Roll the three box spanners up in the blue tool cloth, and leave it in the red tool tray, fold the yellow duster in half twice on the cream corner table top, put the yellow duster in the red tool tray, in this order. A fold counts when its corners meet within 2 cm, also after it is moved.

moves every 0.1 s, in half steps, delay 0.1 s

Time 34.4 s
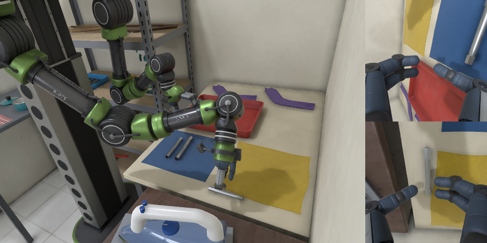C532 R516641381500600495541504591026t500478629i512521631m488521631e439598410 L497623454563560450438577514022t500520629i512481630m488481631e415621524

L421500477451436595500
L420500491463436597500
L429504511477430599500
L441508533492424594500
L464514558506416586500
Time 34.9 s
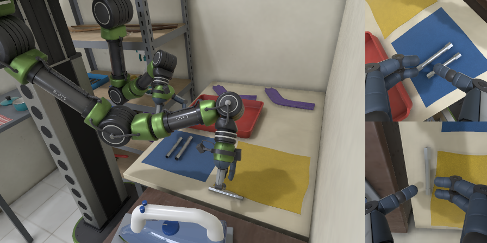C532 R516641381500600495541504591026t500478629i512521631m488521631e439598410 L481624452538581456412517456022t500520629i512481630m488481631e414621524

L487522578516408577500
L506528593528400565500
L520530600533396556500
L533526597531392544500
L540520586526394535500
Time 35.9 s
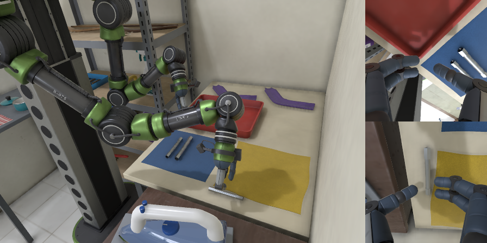C532 R516641381500600495541504591026t500478629i512521631m488521631e439598410 L488632482500600499518499402022t500520629i512481630m488481631e413621518

hold
hold
R497510497500502500500
R496522495501506502500
R494540492501508502500
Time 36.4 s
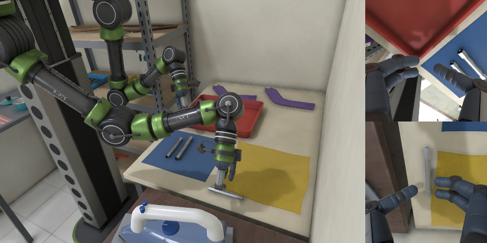C532 R516642381499600495542505591026t500478629i512521631m488521631e439598410 L488632482500600500519500402022t500520629i512481630m488481631e413621518

R494552492503510500500
R495554497
R496548498 L498500501
R498534501
R498520501t500504500i500496500m500496500
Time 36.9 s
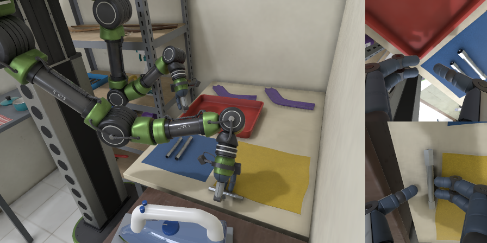C532 R516652380498600497546504589026t500478629i512521631m488521631e439598409 L488632482500600500519500402022t500520629i512481630m488481631e413621518

R500508503t500505500i500495500m500495500
R498504504i500495500
R498504504t500505500i500495500m500495500
R499504506t500504500i500495500m500496500
Rt500504500i500495500m500496500
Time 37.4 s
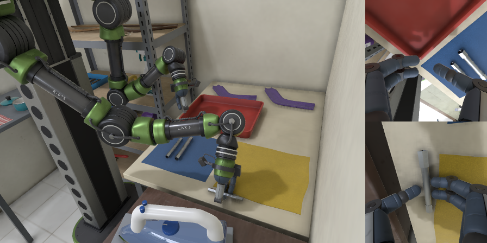C532 R516654380499600497546504589014t500484629i512515630m488515630e439598409 L488632482500600500519500402022t500520629i512481630m488481631e413621518

Rt500504501i500495501m500496501
Rt500499501i500500501m500496501
R497504503t500501500i500499500m500499500
R497504503t500504498i500497498m500498499
R496502501
R496496501m500498499
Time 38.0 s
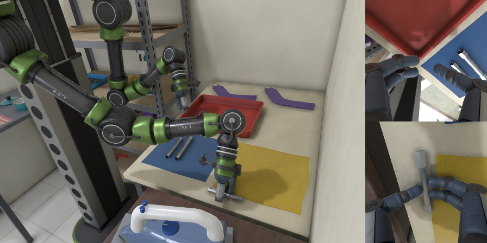C532 R516654381499600497546504589009t500486629i512512630m488512630e439597409 L488632482500600500519500402022t500520629i512481630m488481631e413621518

R496486501
R497470500
R497458500500498500500 L497498500
R498454501t500503499i500497499m500498499
R497460500500498500500m500497499
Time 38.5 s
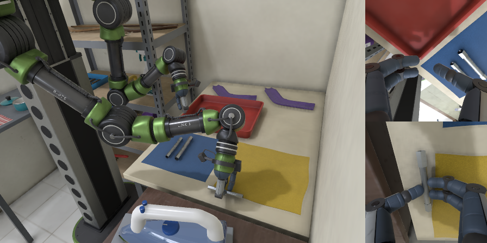C532 R516649381499600497546503589006t500488628i512511630m488511630e439598409 L488632482500600500519500402022t500520629i512481630m488481631e413621518

R497474500t500504498i500496498
Rm500496498
Ri500495498
hold
hold
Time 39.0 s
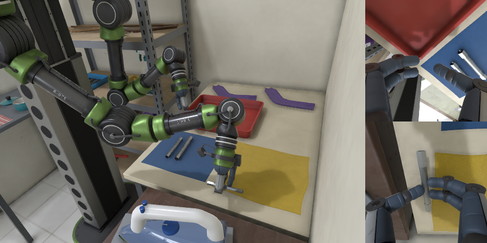C532 R516645381499600497545504589004t500489628i512511631m488511630e439598409 L488632482500600500519500402022t500520629i512481630m488481631e413621518

R490498513499492498500t500503499i500496498
R480498529499480498500t500502499
R462500554500464500500
R446500576500452500500t500502500i500497498m500497499
R434500593500442500500
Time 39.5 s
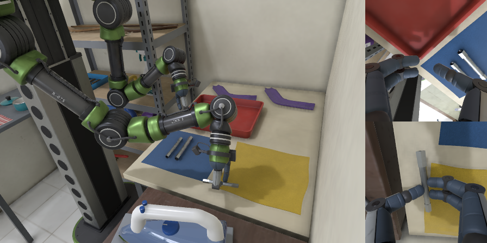C532 R512645387499600496533504594005t500489628i512510631m488511630e434602412 L488632482500600500519500402022t500520629i512481630m488481631e413621518

R427500601500438500500
R426500602501434502500t500502499
R424500603503434500500
R424500603502434499500
R426500605500434500500m500498498
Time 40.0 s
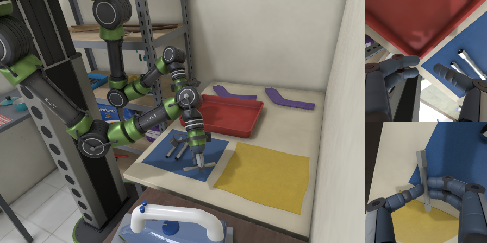C532 R497645409501600497485503599005t500489629i512510631m488511631e413614420 L488632482500600500519500402022t500520629i512481630m488481631e413621518

R427502604500434500500
R427502604500434500500
R426502602500434500500
R426500602500434500500
R429502600500436500500
